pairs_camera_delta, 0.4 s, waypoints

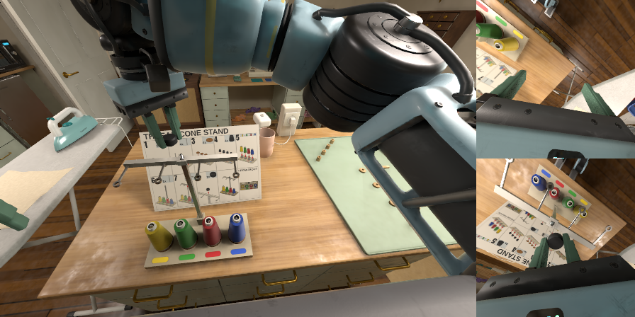R -146 -44 335, 2 74 67, -63 53 -57, 28. L -415 125 239, 0 74 67, -86 35 -38, 110. Base. Camera 564, 0 -74 -67

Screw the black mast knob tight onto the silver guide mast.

R: position x=+1 y=+1 z=+1 rotation rx=+0.0 ry=+0.0 rz=+0.2 grip=-27 | L: position x=+0 y=+0 z=+0 | base forward=+0 left=+0 turn_left=+0.0
